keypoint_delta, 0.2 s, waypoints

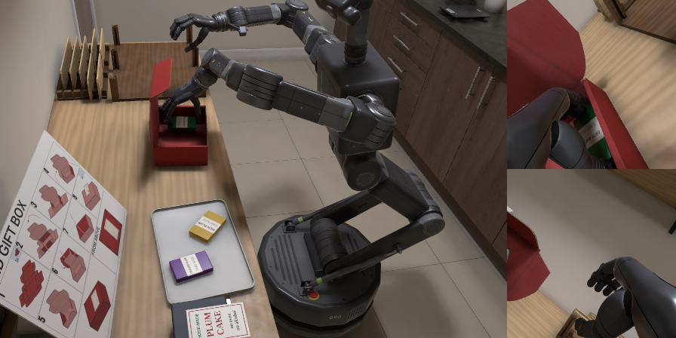R -195 636 1426, -65 64 -40, -55 -77 -34, 50, tips 15 14 124, 21 79 125, 4 80 126, -13 80 121, -28 82 109. L -172 807 1227, 1 100 -9, 99 0 10, 86, tips 15 0 124, 21 -102 125, 4 -101 125, -12 -98 122, -27 -97 106. Base. Camera 853, 5 63 77, 100 -7 0

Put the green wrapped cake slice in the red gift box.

R501500500502503501497496498t500500500i500500500m500500499r500500500l500500500 L501524499484501499514500502t500486500i501505502m501508501r500501500l500500500 B500500500
